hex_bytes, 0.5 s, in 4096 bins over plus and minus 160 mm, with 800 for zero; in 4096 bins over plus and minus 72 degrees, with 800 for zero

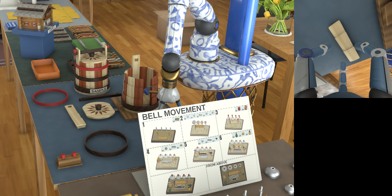R 116 841 1510, -1 100 -1, 62 2 79, 68, tips 0 -42 146, 36 21 146, -36 21 147. Base. Camera 899, 2 44 90, 100 -4 0

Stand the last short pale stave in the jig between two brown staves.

8068109047F38057FF85D800800800800800800800800800800800800
